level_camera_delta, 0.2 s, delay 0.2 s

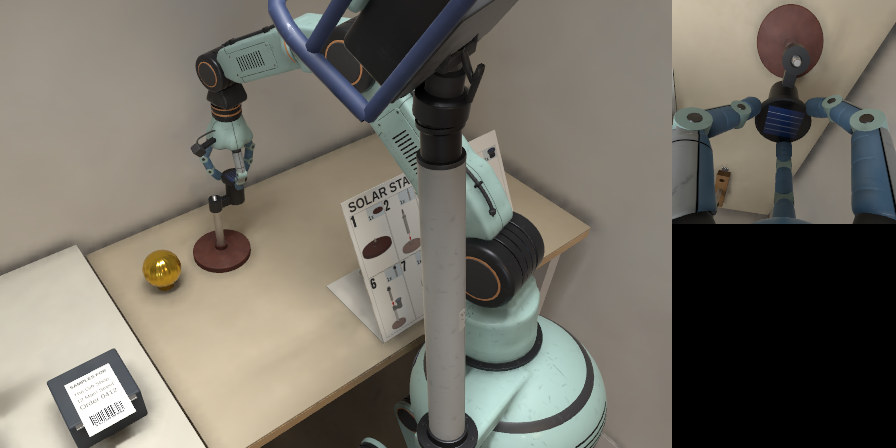R -205 824 1073, -1 100 -1, -45 0 89, 49, tips 0 -33 145, 27 16 145, -29 16 146. Base. Camera 1020, 1 67 74, 100 -2 0

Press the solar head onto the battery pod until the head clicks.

R500502500500500500509t500494500i505502500m495502501 B500500500
